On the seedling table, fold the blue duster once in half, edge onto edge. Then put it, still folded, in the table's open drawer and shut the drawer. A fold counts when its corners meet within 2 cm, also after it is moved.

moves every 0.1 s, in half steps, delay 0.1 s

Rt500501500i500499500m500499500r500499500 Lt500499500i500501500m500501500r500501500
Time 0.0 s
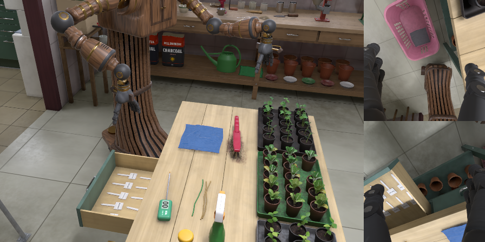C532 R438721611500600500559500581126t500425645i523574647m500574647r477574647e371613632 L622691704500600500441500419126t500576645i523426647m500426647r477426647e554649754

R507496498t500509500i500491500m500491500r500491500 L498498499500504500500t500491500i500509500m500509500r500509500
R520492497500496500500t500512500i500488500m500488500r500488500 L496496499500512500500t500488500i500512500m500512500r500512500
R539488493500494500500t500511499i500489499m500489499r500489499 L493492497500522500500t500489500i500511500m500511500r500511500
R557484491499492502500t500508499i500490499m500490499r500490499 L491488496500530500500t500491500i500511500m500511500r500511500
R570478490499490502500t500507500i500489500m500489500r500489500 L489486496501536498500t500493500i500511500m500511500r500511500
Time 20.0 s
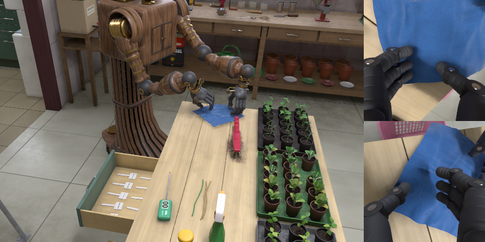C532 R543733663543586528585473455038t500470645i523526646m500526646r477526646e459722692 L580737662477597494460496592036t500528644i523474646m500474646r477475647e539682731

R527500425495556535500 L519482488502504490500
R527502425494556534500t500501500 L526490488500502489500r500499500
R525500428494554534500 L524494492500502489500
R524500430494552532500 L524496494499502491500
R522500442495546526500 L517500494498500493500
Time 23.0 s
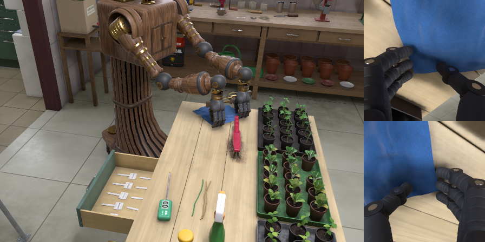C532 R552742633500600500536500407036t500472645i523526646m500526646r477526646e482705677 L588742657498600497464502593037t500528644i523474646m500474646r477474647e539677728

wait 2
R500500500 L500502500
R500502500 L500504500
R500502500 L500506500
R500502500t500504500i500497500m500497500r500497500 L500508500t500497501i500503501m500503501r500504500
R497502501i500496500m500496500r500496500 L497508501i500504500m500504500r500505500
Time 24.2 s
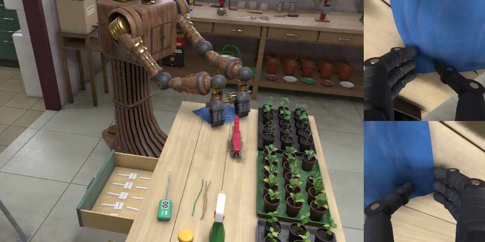C532 R552742633500600500536500407025t500477644i523520646m500520646r477520646e482705677 L588742657498600497464502593026t500524645i523481647m500481647r477482647e539676727

R500506500i500496500m500496500r500496500 Lt500495500i500505500m500505500r500505500
Rt500503500i500496500m500496500r500496500 Li500505500m500505500r500505500
Rt500503500i500496500m500496500r500496500 Lt500496500i500505500m500505500r500505500
R499508497t500503501i500496501m500496501r500496501 L498508499t500496500i500505500m500505500r500505500
Rt500503501i500496501m500496501r500496501 Lt500496500i500505500m500505500r500505500
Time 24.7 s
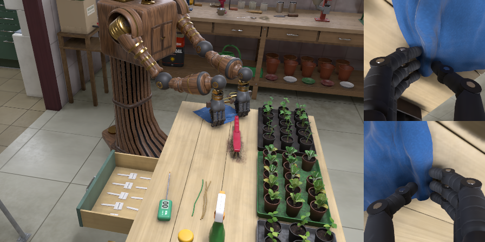C532 R552742633500600500536500407016t500481644i523515646m500515646r477515646e482705677 L588742657498600497464502593014t500519645i523488647m500488647r477488647e539676728

Rt500503501i500495500m500495500r500496500 Lt500496501i500506500m500505500r500505500
Rt500504501i500494500m500494500r500494500 Lt500496501i500506500m500505500r500505500
Rt500505500i500494500m500494500r500494500 Lt500496501i500506500m500505500r500505500
R498508499t500505500i500495500m500495500r500495500 Lt500495500i500506500m500506500r500506500
Rt500505500i500494500m500494500r500494500 Lt500495500i500505500m500506500r500506500
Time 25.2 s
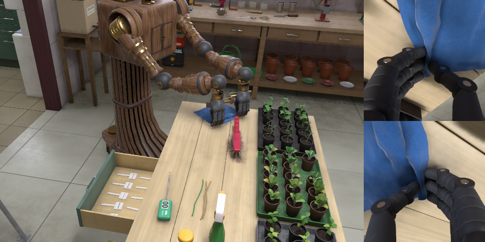C532 R552742633500600500536500407004t500486645i523508647m500508647r477508647e482705677 L588742657498600497464503593002t500513645i523496647m500494647r477495647e539677728

R499508497t500505500i500494499m500494499r500494499 Lt500495500
Rt500502500i500494499m500494499r500494499 Lt500496498i500503499m500504498r500502499
R499508497t500503499i500498499m500497499r500498499 Lt500491497i500504498m500506497r500503498
Rt500507497i500498499m500494498r500498499 Lt500488495i500505497m500508496r500504498
Rt500511496i500497499m500493497r500497499 L500508500
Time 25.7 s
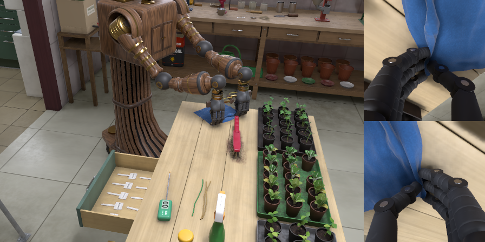C532 R552742633500600500536500407000t500488645i523501646m500505648r477501646e482705677 L588742657498600497464502593000t500513645i523501646m500495648r477501646e539676727

Ri500497499r500497499
Rt500510496
hold
R501508498i500499499
hold
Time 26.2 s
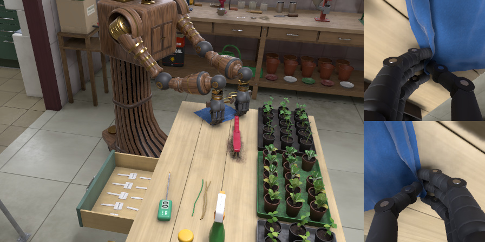C532 R552742633500600500536500407000t500489645i523499645m500506647r477499645e482705677 L588742657498600497464502593000t500512645i523502645m500494648r477503645e539677728

hold
R499492497 L499492497501500503500
R501476496498500499500 L503478497
R504466495497500497500 L506466496
R503468499 L503468499499500502500
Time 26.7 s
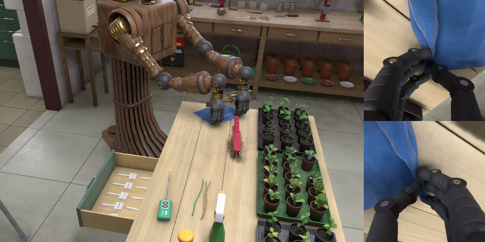C532 R553739632501600499536499407000t500489645i523498645m500506648r477499645e483704677 L589739656497600497464502593000t500511645i523502645m500494648r477504645e540675727

R500480500498500499500 L500478500
hold
hold
hold
R496498499 L498500499
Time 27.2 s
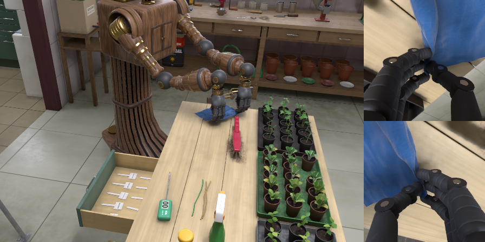C532 R553735632502600499536498407000t500489645i523498645m500507648r477499645e484704677 L589735656496600497464502593000t500511645i523502645m500494648r477504645e540674727

R496498499
hold
hold
L499498502
R499498502
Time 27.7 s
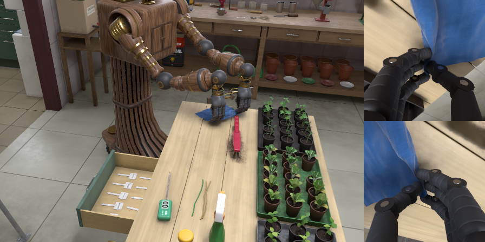C532 R553735632501600499536498407000t500489645i523498645m500507648r477499645e483704677 L589735656497600497464502593000t500511645i523502645m500494648r477504645e540674727

R500500500
hold
R498500499
L497498501
hold
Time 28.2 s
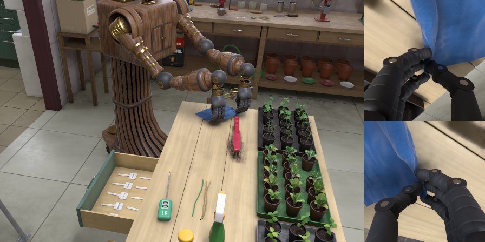C532 R553735632501600499536498407000t500489645i523498645m500507648r477499645e483704677 L589735656496600497464502593000t500511645i523502645m500494648r477504645e540673727

hold
R502500501 L501500503
R502496501499500497500 L501496503
R501486498498500495500 L503486499
R502474494495500492500 L505474493498500499500
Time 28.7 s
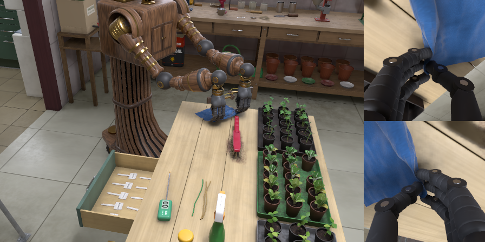C532 R553735632503600498536497407000t500489645i523498645m500507648r477499645e483704677 L589735656496600497464501593000t500511645i523502645m500494648r477504645e541673727

R501460492492500488500 L504460491496500500500
R504448491490500486500 L504446489494500500500
R509440488490500486500 L511438487494500500500
R509434486490500486500 L511436487495500502500
R509432488489500483500 L511434489495500502500
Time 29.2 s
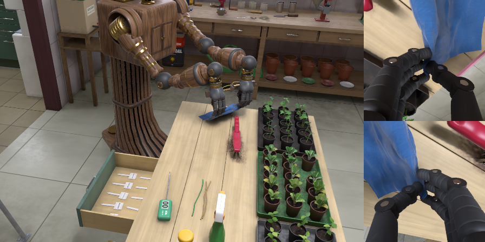C532 R555721629515598490535485407000t500489645i523498645m500507648r477499645e483704677 L591721652496600492464506593000t500511645i523502645m500494648r477504645e542667725

R506432489488500481500 L508432490494500504500
R503432493490500481500 L505430491494500504500
R499442497493500485500 L503440497493500506500
R489472513496500488500 L492472514493500506500
R479504528500500489500 L482504532493500506500
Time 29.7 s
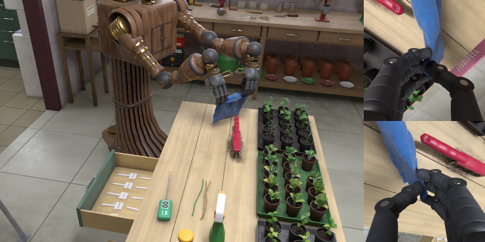C532 R556704627531593481531472409000t500490645i523498645m500507648r477499645e483704678 L593704650492599487464510593000t500511645i523503645m500494648r477504645e545663726

R471524536505498493500 L472526541491500507500
R470536540510496495500 L470536544490500509500
R472546541512496496500 L470546544492502510500
R472548539514498497500 L474548541492502510500
R473542537513498499500 L475542538490500509500
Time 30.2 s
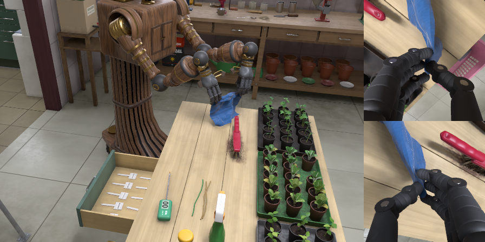C532 R549712637537592488532475408000t500490645i523498645m500507648r477499645e476712685 L586712661486597479463514592000t500511645i523503645m500494648r477504645e539684732

R477534532513496499500 L478534535490500509500
R484524524511496498500 L485524529492500505500
R489516517507498498500 L490516520494500504500
R495508509 L495508509
R499502504502500501500 L499502504
